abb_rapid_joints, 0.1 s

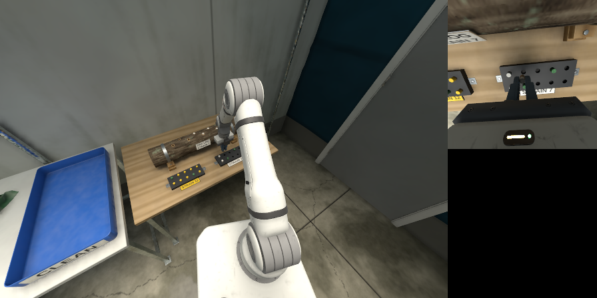R joints -4 48 96 0 37 -17, 633 36 78, 1 0 -100, 36 -93 1, 11. Torso joints 503. Camera 1 137 793, 66 -11 -75, -16 -99 0
MoveAbsJ [-3.7,47.6,95.5,-0.4,36.5,-17.0], vmax, fine, tool0;
g_MoveTo 11.3;
Set_torso [503.3];

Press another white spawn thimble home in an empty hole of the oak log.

MoveAbsJ [-5.8,43.8,93.9,-0.4,42.1,-14.9], vmax, fine, tool0;
g_MoveTo 9.0;
